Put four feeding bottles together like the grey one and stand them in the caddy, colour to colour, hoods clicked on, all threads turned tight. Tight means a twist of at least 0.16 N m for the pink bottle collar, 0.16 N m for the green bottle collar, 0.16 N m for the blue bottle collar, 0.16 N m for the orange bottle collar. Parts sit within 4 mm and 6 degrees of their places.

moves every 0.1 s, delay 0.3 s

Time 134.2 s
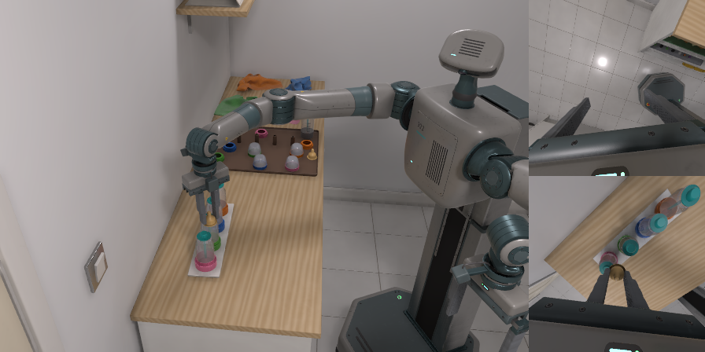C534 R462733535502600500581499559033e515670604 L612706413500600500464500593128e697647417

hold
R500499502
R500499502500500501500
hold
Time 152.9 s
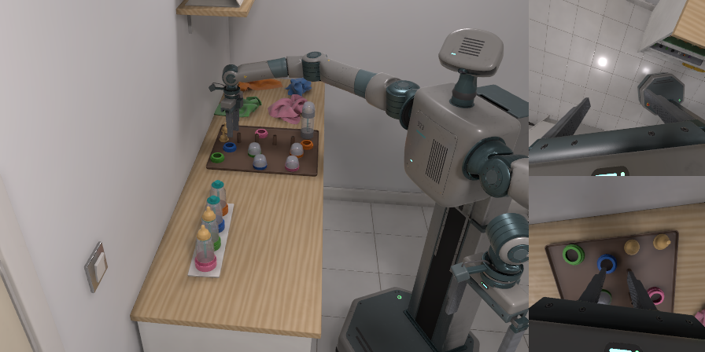C534 R469760716500600500535500594050e553679711 L612706413500600500464500593128e697647417

R501499500
hold
hold
hold
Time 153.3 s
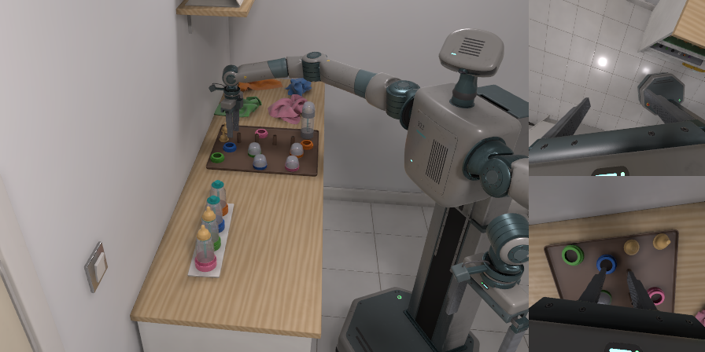C534 R469760716500600500536500593050e553679711 L612706413500600500464500593128e697647417

R502498499
R502498498
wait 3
B500499500
B503491500
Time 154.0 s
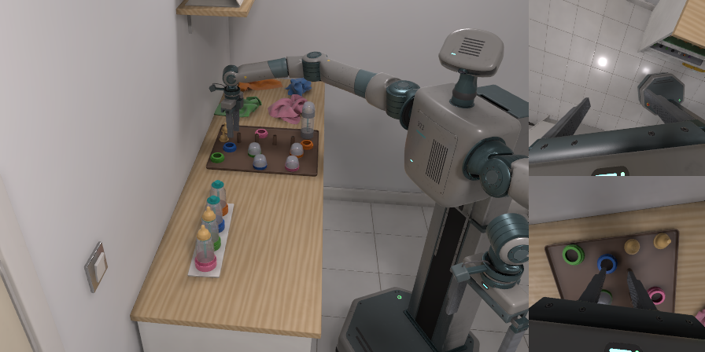C534 R469760715500600500536500593050e553679711 L612706413500600500464500593128e697647417

B508477500
B512464500
B513461500
R498505505 B511468500
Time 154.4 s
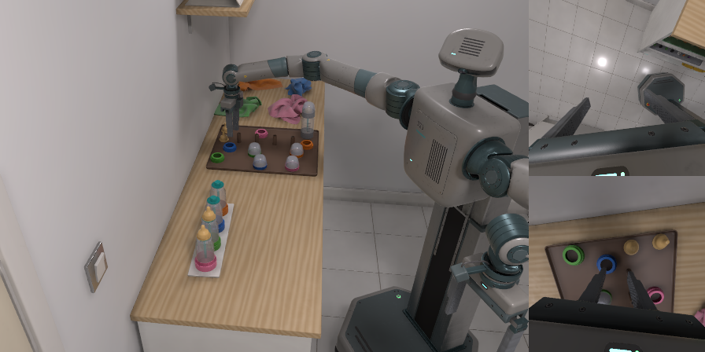C534 R468758716500600500536500593050e552679712 L611707414500600501464499593128e696647418

B506483500
hold
hold
hold
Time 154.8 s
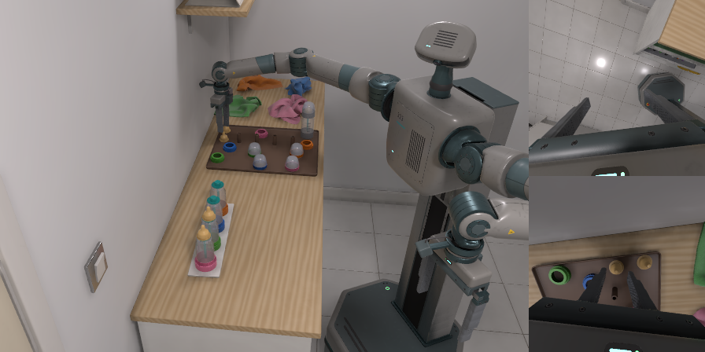C534 R456762731501600499536500593050e542679724 L599705429501600499464501593128e686646430

hold
hold
hold
hold
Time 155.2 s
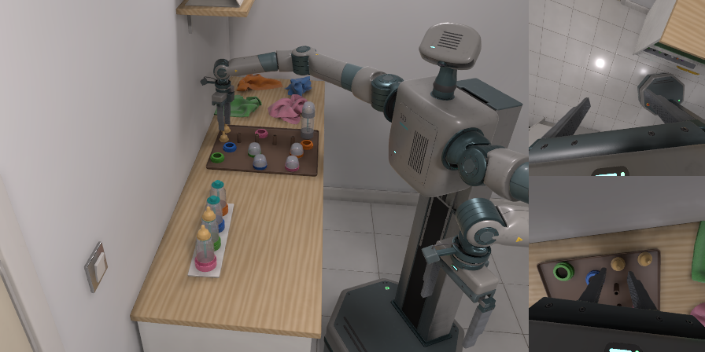C534 R458758728500600500536500593050e542679725 L602707426500600501464499593128e686648431

hold
hold
hold
hold
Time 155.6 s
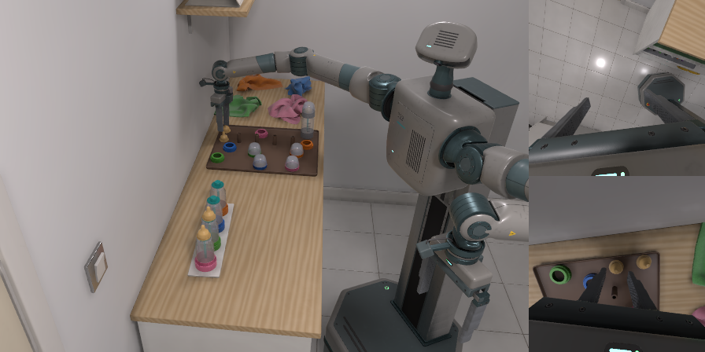C534 R457760729500600500536500593050e541679725 L600706428500600500464500593128e685647431

hold
R501506500
R500514500
R500526500
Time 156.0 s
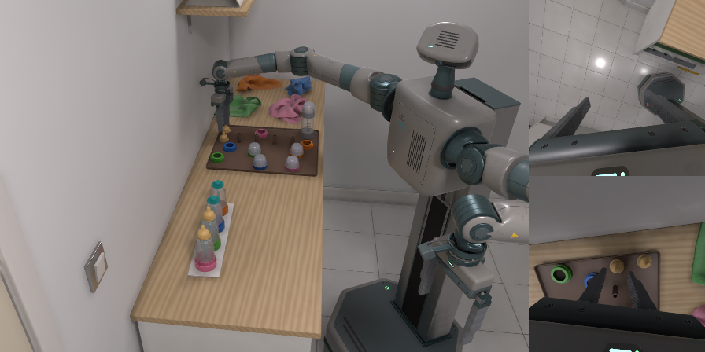C534 R457760729500600500536500593050e541679724 L601706427500600500464500593128e685647431

R500534500
R501533500
R501525500
R501513500
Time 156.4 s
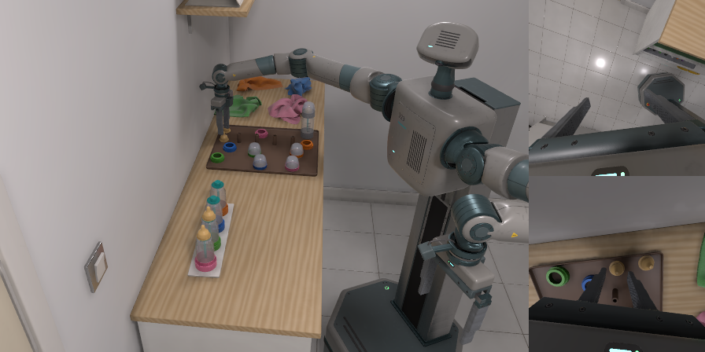C534 R457766729500600500536500593050e540681724 L601706427500600500464500593128e685647431

hold
hold
R501499500500500500480
hold
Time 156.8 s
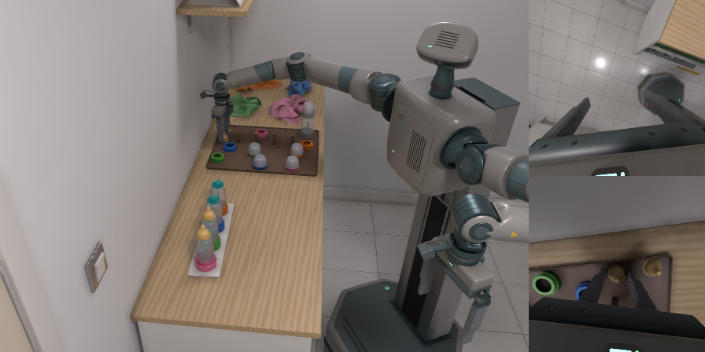C534 R457774729500600500536500593050e539684722 L601706427500600500464500593128e685647431

hold
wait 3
R501489499
R501478496
R501463481
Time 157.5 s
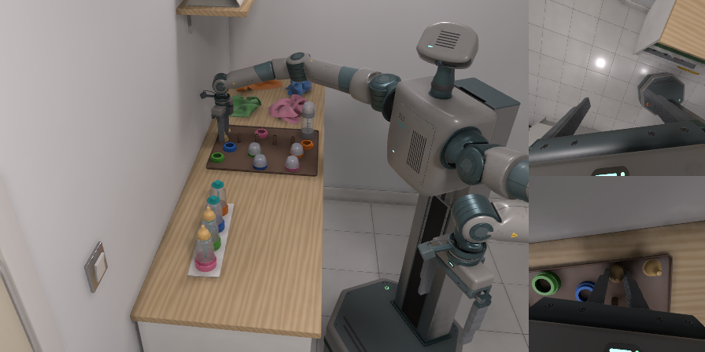C534 R457774729500600500536500593033e539684722 L601706427500600500464500593128e685647431

R502455463
R502456443
R503462431
R503470424500500500500
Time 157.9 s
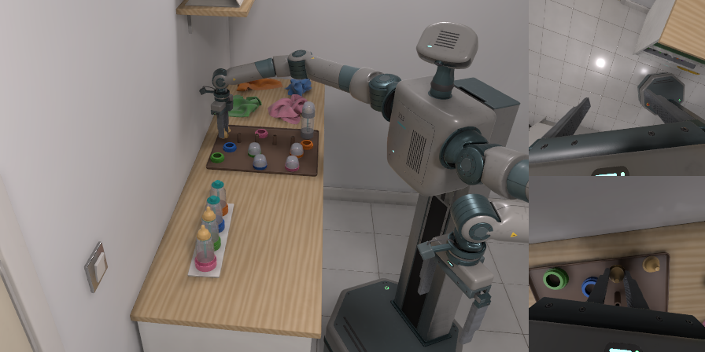C534 R457766726500600500536500593033e540682723 L601706427500600500464500593128e685647431

R503475421e486493489
R503479420e481494484
R503482419e477494480
R503484419
